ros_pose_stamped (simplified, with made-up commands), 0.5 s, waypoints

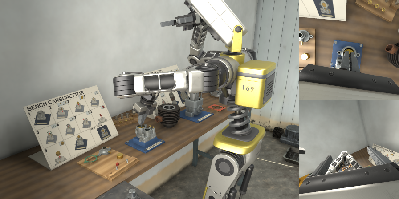R 294 82 1421, 27 96 -7, 95 -27 -15, 110. L 426 156 939, 36 -6 -93, -17 -99 0, 5. Base. Camera -371 1106 1482, 58 -75 -33, -79 -61 -2
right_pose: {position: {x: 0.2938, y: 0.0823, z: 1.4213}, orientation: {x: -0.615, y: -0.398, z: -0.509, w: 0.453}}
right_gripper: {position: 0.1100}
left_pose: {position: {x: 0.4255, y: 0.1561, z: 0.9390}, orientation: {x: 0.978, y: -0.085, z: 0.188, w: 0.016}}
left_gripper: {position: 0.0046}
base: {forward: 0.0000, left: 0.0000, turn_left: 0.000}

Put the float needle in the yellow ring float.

left_pose: {position: {x: 0.4262, y: 0.1553, z: 0.9371}, orientation: {x: 0.978, y: -0.085, z: 0.187, w: 0.016}}
left_gripper: {position: 0.0000}
base: {forward: 0.0001, left: -0.0001, turn_left: 0.000}
